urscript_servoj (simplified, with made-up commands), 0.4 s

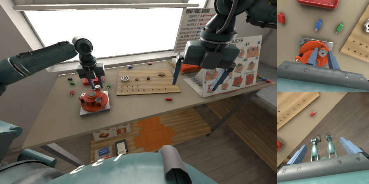R joints 115 30 -91 101 -66 97 -107, 408 -86 220, 0 0 -100, 0 -100 0, 110. L joints 83 65 -77 102 88 -97 -115, 450 339 81, 1 0 -100, 47 -88 0, 32. Torso joints 391. Base. Camera 109 22 424, 71 19 -68, 26 -97 0
right: servoj([2.0118, 0.5160, -1.5905, 1.7677, -1.1539, 1.6861, -1.8682])
right: rq_move(0)
left: servoj([1.4495, 1.1320, -1.3434, 1.7832, 1.5415, -1.6919, -2.0070])
left: rq_move(181)
set_torso([0.391])
set_base([0.000, 0.000, 0.0000])

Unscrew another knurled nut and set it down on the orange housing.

right: servoj([2.0105, 0.5166, -1.5911, 1.7689, -1.1552, 1.6856, -1.8685])
left: servoj([1.4333, 1.1292, -1.3257, 1.7846, 1.5329, -1.6990, -2.5717])
left: rq_move(206)
set_base([0.000, 0.000, 0.0001])
